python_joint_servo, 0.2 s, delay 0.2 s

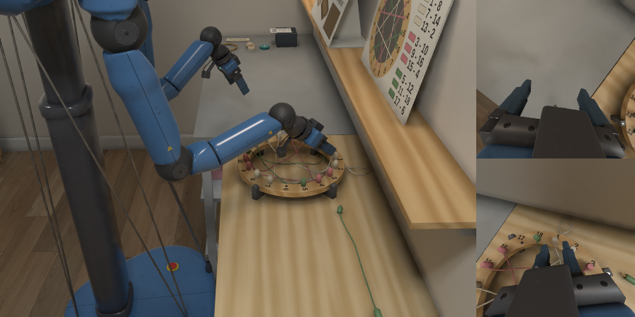R joints -20 7 99 1 -58 -3, 606 -20 862, 69 27 -67, 38 -93 1, 28. L joints 34 -10 134 4 -97 -11, 387 403 904, 42 19 -89, 37 -93 -3, 94. Torso joints 651. Base. Camera 215 -1175 1578, 9 84 -53, 99 -12 -2
right.servo_j([-0.349, 0.120, 1.729, 0.022, -1.011, -0.046])
right.gripper.move(0.028)
left.servo_j([0.594, -0.170, 2.344, 0.075, -1.696, -0.198])
left.gripper.move(0.094)
torso.move(0.651)
base.move(0.000, 0.000, 0.000)

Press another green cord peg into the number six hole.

right.servo_j([-0.174, 0.110, 1.776, 0.150, -1.117, 0.177])
left.servo_j([0.594, -0.171, 2.345, 0.075, -1.695, -0.198])
